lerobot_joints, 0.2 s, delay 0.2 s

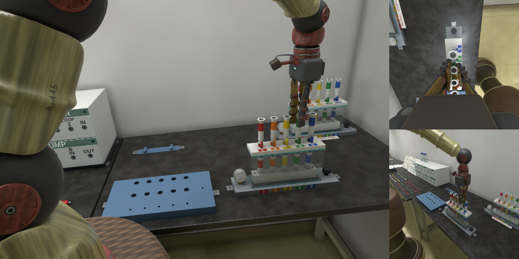R joints 69 30 22 69 1 58 37, 287 -649 1028, 1 0 -100, -96 29 -1, 14. Torso joints 257. Base. Camera -278 -142 1352, 86 -28 -43, -35 -93 -9
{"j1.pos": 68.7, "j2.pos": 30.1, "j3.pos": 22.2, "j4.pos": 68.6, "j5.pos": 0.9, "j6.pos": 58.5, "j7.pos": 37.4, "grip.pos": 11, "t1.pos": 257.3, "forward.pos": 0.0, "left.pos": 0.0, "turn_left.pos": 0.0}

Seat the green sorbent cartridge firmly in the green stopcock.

{"j1.pos": 68.8, "j2.pos": 29.8, "j3.pos": 22.1, "j4.pos": 68.6, "j5.pos": 0.9, "j6.pos": 58.9, "j7.pos": 37.4, "grip.pos": 5, "t1.pos": 257.3, "forward.pos": -0.1, "left.pos": -0.2, "turn_left.pos": 0.0}
